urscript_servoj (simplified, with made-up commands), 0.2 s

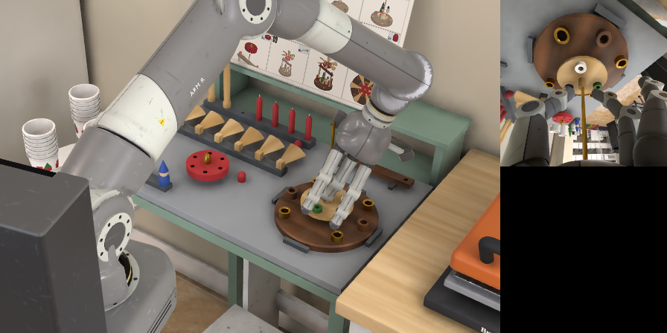R joints 12 56 -27 76 13 89 97, 612 -209 108, -11 39 -91, -99 -13 6, 30, tips 0 -29 176, 30 103 172, 0 25 179, -30 103 172. Torso joints 790. Camera -658 -502 1095, 76 28 -59, 35 -94 2
servoj([0.2181, 0.9844, -0.4631, 1.3323, 0.2318, 1.5596, 1.6861])
rq_move(204)
set_thumb([0.000, -0.029, 0.176])
set_index([0.030, 0.103, 0.172])
set_middle([0.000, 0.025, 0.179])
set_ring([-0.030, 0.103, 0.172])
set_torso([0.790])

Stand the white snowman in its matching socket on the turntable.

servoj([0.2313, 0.9501, -0.4609, 1.3031, 0.1647, 1.6506, 1.6510])
rq_move(175)
set_thumb([0.000, -0.037, 0.176])
set_index([0.030, 0.119, 0.162])
set_middle([0.000, 0.034, 0.179])
set_ring([-0.030, 0.119, 0.162])
